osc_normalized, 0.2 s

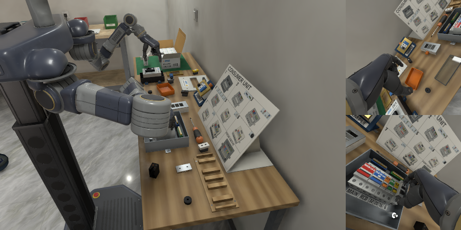R 395 -79 88, 0 0 -100, 100 -2 0, 25, tips 16 19 124, 16 74 125, 6 46 63, -11 43 56, -22 42 51. L 403 397 226, 0 0 -100, -90 43 0, 49, tips 15 -3 124, 15 -91 126, 6 -44 74, -10 -40 66, -21 -39 60. Base. Camera 315 -818 656, 13 82 -56, 98 -18 -4

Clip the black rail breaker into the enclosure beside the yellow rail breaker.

[-0.003, -0.003, -0.056, 0.000, 0.000, 0.000, 0.79, 0.000, 0.000, 0.000, 0.000, 0.000, 0.000, 0.000, 0.000, 0.000, 0.000, 0.000, 0.000, 0.000, 0.000, 0.000, 0.000, 0.000, 0.000, 0.000, 0.000, 0.000, -0.01, 0.000, 0.000, 0.000, 0.000, 0.000, 0.000, 0.000, 0.000, 0.000, 0.000, 0.000, 0.000, 0.000, 0.000, 0.000, 0.000, 0.000, 0.000]
